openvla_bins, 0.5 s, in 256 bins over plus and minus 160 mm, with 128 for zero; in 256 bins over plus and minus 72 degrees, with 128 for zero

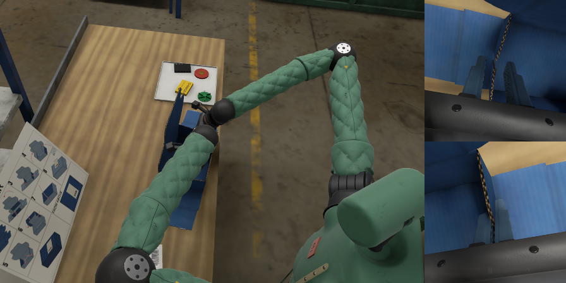R -88 -26 1490, -63 41 66, 19 -74 64, 2. L -101 108 1270, -37 55 75, 19 -74 64, 26. Base. Camera 2019, 10 -64 -76

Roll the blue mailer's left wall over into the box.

130 120 140 128 128 128 1 128 157 98 123 148 111 60 128 128 128
